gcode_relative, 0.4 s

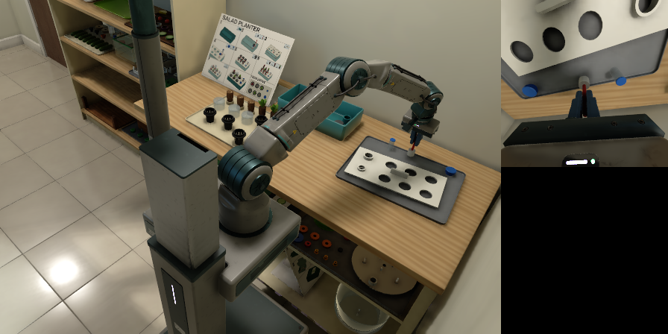R 750 -223 83, 28 -2 -96, 5 100 0, 7. Base. Camera -504 -473 906, 59 47 -66, 65 -76 4

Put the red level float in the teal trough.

G91 G1 X7.0 Y64.4 Z46.2 A0.0 B-0.1 C0.9 S5.5
